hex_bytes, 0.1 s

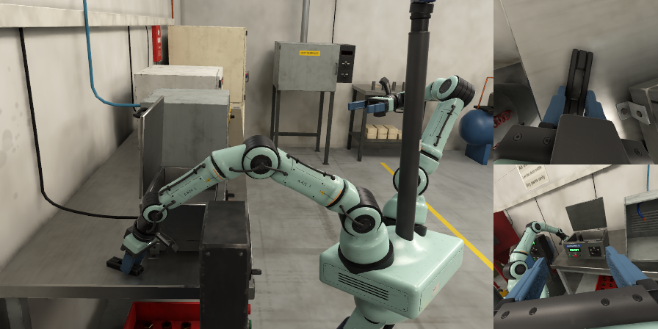R 438 285 1544, -89 7 -44, -44 9 90, 94. L -310 655 1017, -38 90 19, 44 0 90, 34. Camera 676, 1 32 95, 100 -3 0

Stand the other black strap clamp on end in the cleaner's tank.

8008008008008008000007B184C78D8267FE7AFBF7
